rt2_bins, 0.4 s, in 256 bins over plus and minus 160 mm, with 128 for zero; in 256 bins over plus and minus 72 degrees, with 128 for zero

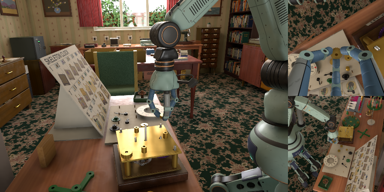R 346 217 80, 0 1 -100, 57 82 0, 19, tips 0 -17 146, 16 10 146, -15 9 146. Base. Camera 200 816 360, 32 -89 -33, -94 -33 -2

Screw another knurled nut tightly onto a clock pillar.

0 128 133 159 128 128 212 247 128 130 127 126 127 126 130 126 127 128 128 128
